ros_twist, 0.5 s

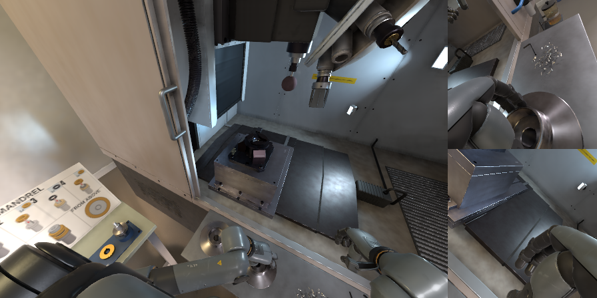R 410 -276 239, 1 -1 -100, 100 0 1, 30, tips 17 23 124, 26 70 125, 6 70 124, -15 71 121. L 325 -43 81, 0 0 -100, -37 93 0, 77, tips 15 1 123, 28 -91 125, 6 -94 124, -13 -42 57. Base. Head 20 40. Camera 130 29 796, 72 26 -64, 34 -94 0

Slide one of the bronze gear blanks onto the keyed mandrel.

right_twist: {linear: {x: 0.000, y: 0.000, z: 0.000}, angular: {x: 0.00, y: 0.00, z: 0.00}}
right_gripper: {position: 0.030}
right_thumb: {thumb_x: 0.000, thumb_y: 0.000, thumb_z: 0.000}
right_index: {index_x: 0.000, index_y: 0.000, index_z: 0.000}
right_middle: {middle_x: 0.000, middle_y: 0.000, middle_z: 0.000}
right_ring: {ring_x: 0.000, ring_y: 0.000, ring_z: 0.000}
left_twist: {linear: {x: 0.004, y: 0.005, z: 0.042}, angular: {x: 0.00, y: 0.00, z: 0.04}}
left_gripper: {position: 0.082}
left_thumb: {thumb_x: 0.002, thumb_y: -0.002, thumb_z: 0.001}
left_index: {index_x: 0.000, index_y: -0.002, index_z: 0.000}
left_middle: {middle_x: 0.000, middle_y: 0.000, middle_z: 0.000}
left_ring: {ring_x: 0.001, ring_y: 0.002, ring_z: 0.013}
cmd_vel: {linear: {x: 0.000, y: 0.000}, angular: {z: 0.000}}
head: {pan: 0.00, tilt: 0.00}
